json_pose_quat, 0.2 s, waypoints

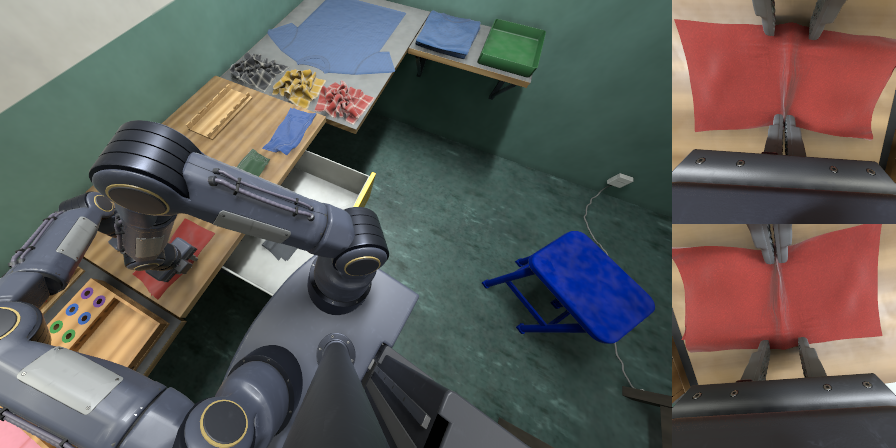R 481 71 835, 21 1 -98, 6 -100 0, 36. L 591 79 834, -16 -1 -99, -6 100 0, 3. Base. Head -55 66. Camera 7 -48 1533, 23 -33 -91, -82 -57 0
{"right": {"position": [0.481, 0.071, 0.835], "rotation": [0.003, -0.994, -0.032, -0.104], "gripper": 0.036}, "left": {"position": [0.591, 0.079, 0.834], "rotation": [0.080, 0.030, -0.996, 0.002], "gripper": 0.003}, "base": [0.000, 0.000, 0.000], "head": [-0.959, 1.151]}

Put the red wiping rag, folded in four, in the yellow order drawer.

{"right": {"position": [0.485, 0.071, 0.832], "rotation": [0.003, -0.994, -0.032, -0.103]}, "left": {"position": [0.591, 0.079, 0.833], "rotation": [0.081, 0.030, -0.996, 0.002], "gripper": 0.000}, "head": [-0.957, 1.152]}
